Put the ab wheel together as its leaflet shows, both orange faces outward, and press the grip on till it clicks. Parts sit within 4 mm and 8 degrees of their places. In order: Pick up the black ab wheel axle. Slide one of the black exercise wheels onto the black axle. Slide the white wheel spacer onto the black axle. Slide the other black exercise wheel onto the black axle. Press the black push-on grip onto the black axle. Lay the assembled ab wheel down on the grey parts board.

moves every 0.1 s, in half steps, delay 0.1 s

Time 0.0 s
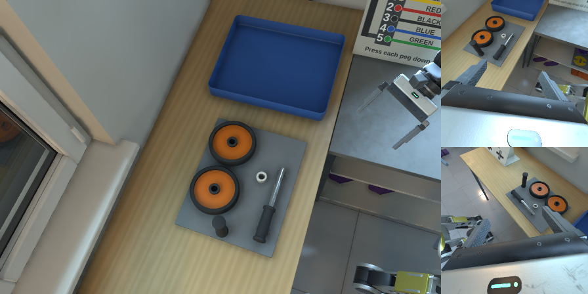C565 R575727364432560458436481575110e655752382 L542740270488560579598521499110e531755175

hold
B505500495
B517500482
B532499466
R497502503 B545498453
L499502504 B552497446
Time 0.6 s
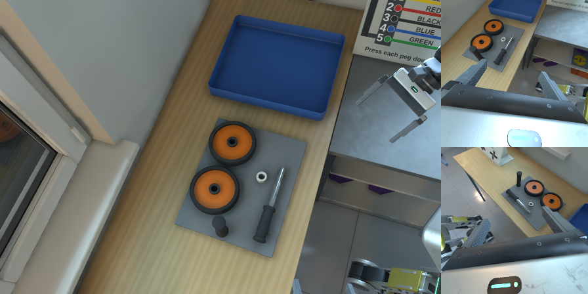C565 R574727373429560464444481580110e655752383 L532740282495559580597522490110e513755188

B553497444
R502500501 B548498449
B538499460
B523499476
R501500498 B508500491
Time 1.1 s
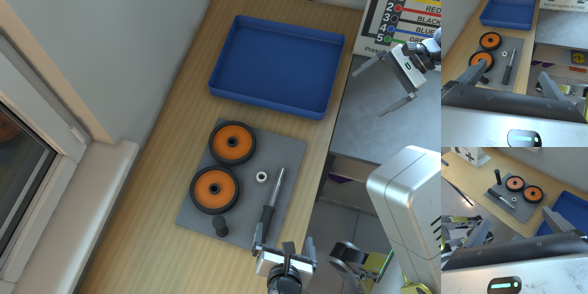C565 R573727391424560476458482589110e655752386 L516741308509560580594521474110e482755218

L501498496
hold
R498500499
hold
hold
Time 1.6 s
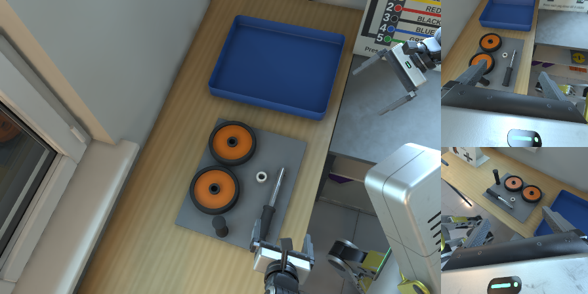C565 R573727390424560476458481589110e655752386 L516740307509560580594521474110e482755218

R486504497498496506487 L498502512495504496486
R470508493498492512474 L491506529489508490471
R447514489495486524500 L485512552481514482500
R423520482492478533486 L479516569475520476486
R411524482490474539500 L476516583470524472500
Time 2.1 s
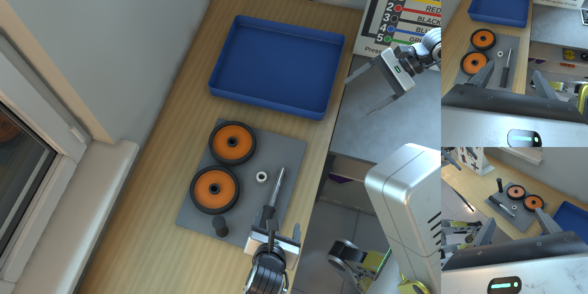C565 R562730387418546465451477584070e654756386 L513743318525568569592505462067e480755231

R407524480491474541487 L474516586466524470486
R411522482492476540500 L475516585468524471500
R416524486491478537500 L475516578469522474500
R414530491490486526500 L481532561470516484500
R411540499492496510500 L487552540468510499500
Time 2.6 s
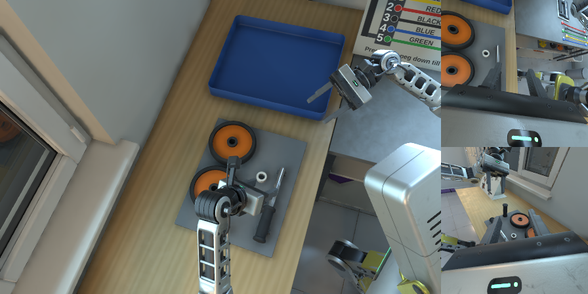C565 R537738383418515445444467576057e641764389 L507749339555575538579469448053e482749259

R410552512494510487500 L493578512470500517500
R412564525493524467500 L502600490472494535500
R415570533494532457500 L505612474473492545500
R416572537494534453500 L507614470471490549500e498506493
R420570537494534453500 L507610470472490547500e500498500
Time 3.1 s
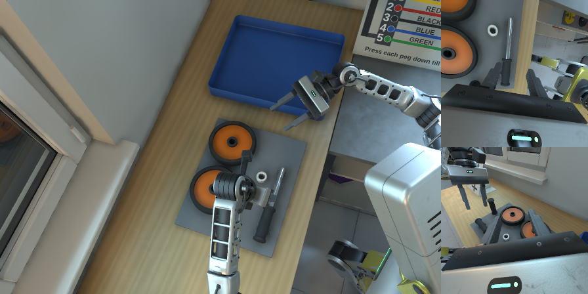C565 R511757389416540463456490589057e625762394 L507779336522597513591484461053e483750262

R427566535494532457500e420490509 L504600472476492542500
R445550527497524467500 L504574478482494532500
R466532517499516478500 L503546486488496521500
R484514509500510489500 L502522494494498511500
R494506504500504496500 L501508496497498503500
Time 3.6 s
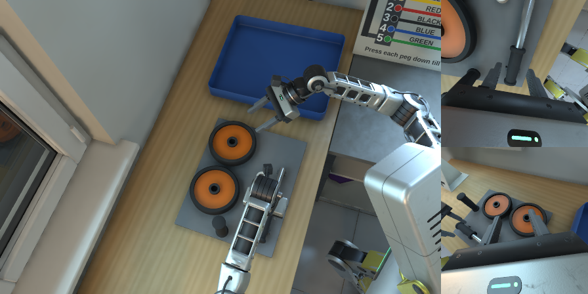C565 R500766394422557475469500595057e610760395 L508794332500600501594500466053e485751264

R497502501
hold
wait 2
L500508500
L500520500
L500534500
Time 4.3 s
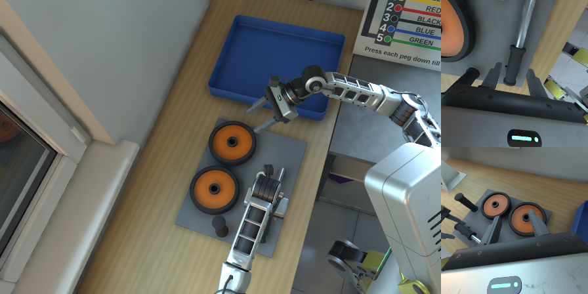C565 R500767394422557475469500595057e610760395 L508795332500600500594500466053e485752264

L501546498
L501550498
L500548500
L500536500
L503522499
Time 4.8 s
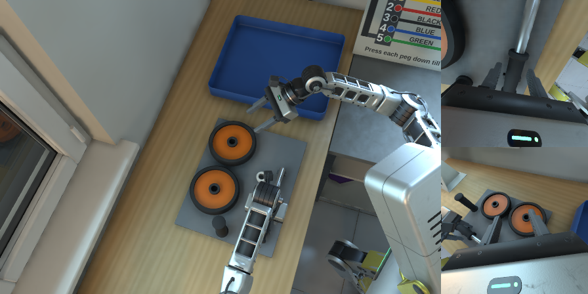C565 R500767394422557475469500595057e610760395 L508807332500600500594500466053e486757263

L501510498
L500504500
hold
L500500500500500500460
L500500500500500500460
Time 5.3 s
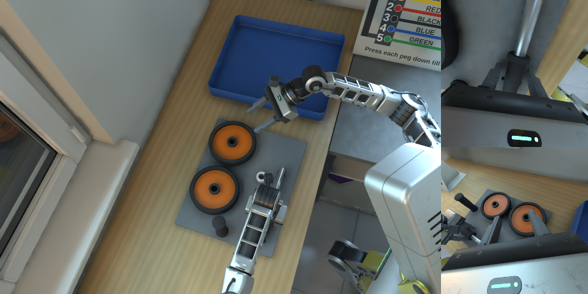C565 R500767394422557475469500595057e610760395 L508809331500600500594500466050e486758263

L500500500500500500465
hold
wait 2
L500490500
L500476500
R496502494 L499454497501498496500
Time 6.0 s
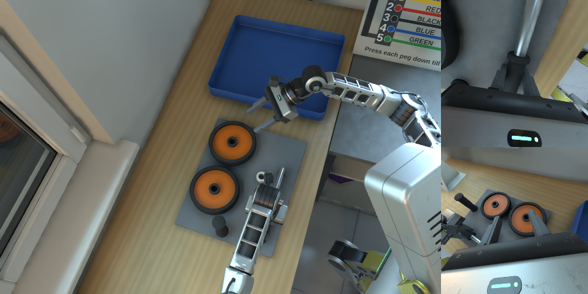C565 R500767394422557475469500595057e610760395 L508807331500600500594500466032e486757263

R488504487 L497438490502496490500
R476510474 L494428481505490476500
R464518459 L493424474507484464500
R455522449 L491422467508480456500
R452522446 L490422464507478452500
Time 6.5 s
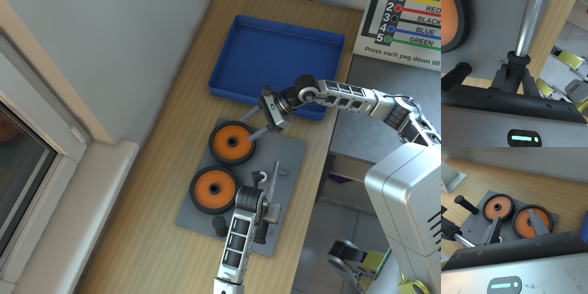C565 R492770386422557475469500595057e603762393 L507788326525597507594477477032e481753253

R453522444 L489422462507478452500
R454526445 L489418462509478452500
R456530445 L488414464509478452500
R458536446 L489412466508478450500
R462542447 L490408464508478450500
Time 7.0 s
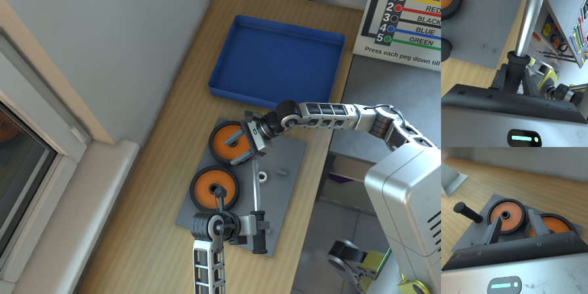C565 R480778370422557475469500595057e592767388 L504765315563574524578437492032e479753237

R464546448 L490406464509478452500
R465544451 L489408466509480454500
R470542455 L490416471508482456500
R478530466 L492438480506486468500
R488518481 L496462488503492482500
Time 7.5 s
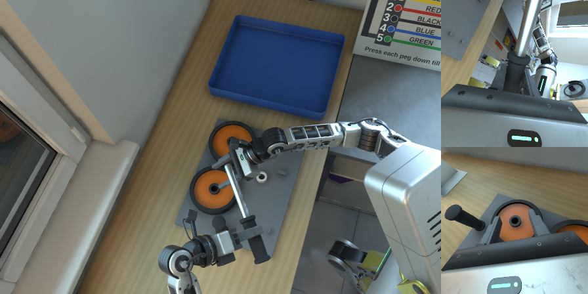C565 R471789358422557475469500595057e584772381 L501742307580543542548412498032e480754225

R495508492 L498482493501498492500
R499504497 L499494497501500496500
L500498500
R500500500
hold
hold
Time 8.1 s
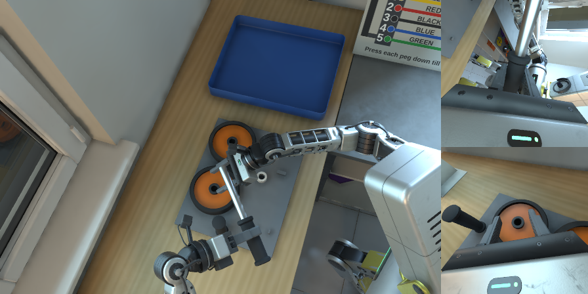C565 R471790357422557475469500595057e584773381 L501739306581539543544410498032e480754225

hold
hold
L503500499
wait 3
R498508499
R494516498
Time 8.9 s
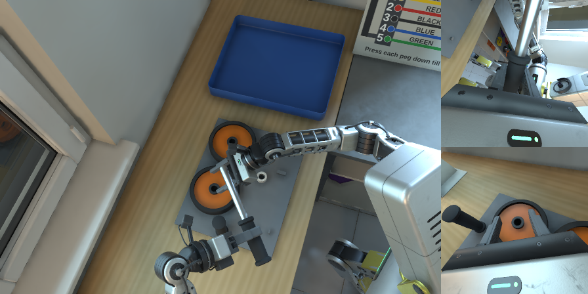C565 R470791357422557475469500595057e584773380 L501739306581539543544410498032e480754224

R493528497
R491536497
R489540496
R488538498
R493530497
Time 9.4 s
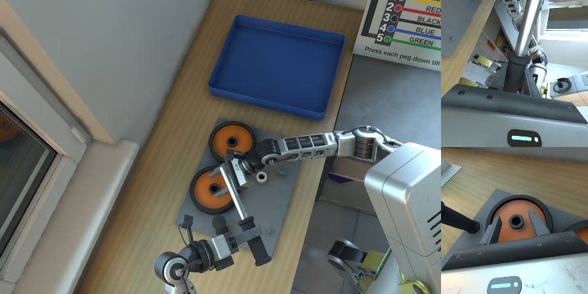C565 R468800356422557475469500595057e582776377 L501740306581539543544410498032e480754224

R496520499
R498510499
hold
hold
R500500500500500500460
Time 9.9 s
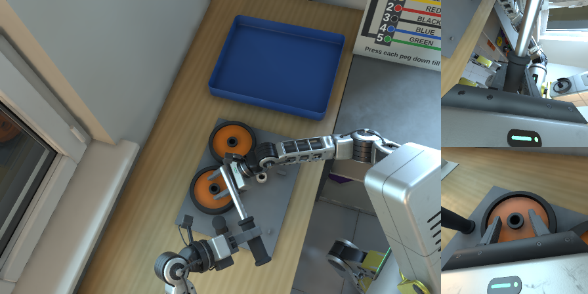C565 R467803355422557475469500595057e582776376 L501740306581539543544410498032e480754224

R500500500500500500460
R500500500500500500460
R499500502500500500490
R500500500500500500490
R500500500500500500490
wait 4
R500490500
R499476502
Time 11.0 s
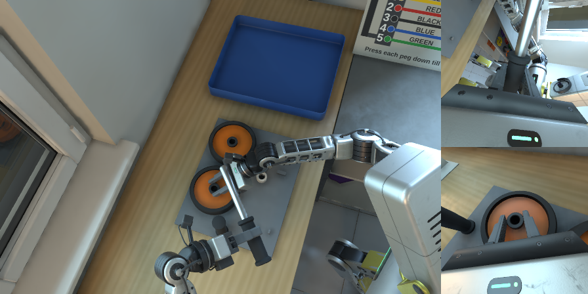C565 R467803355422557475469500595035e582776376 L501740306581539543544410498032e480754224

R498448506506498500500
R497428509516496502500
R496412518529494502500
R493404525542490503500
R491398529547486505500
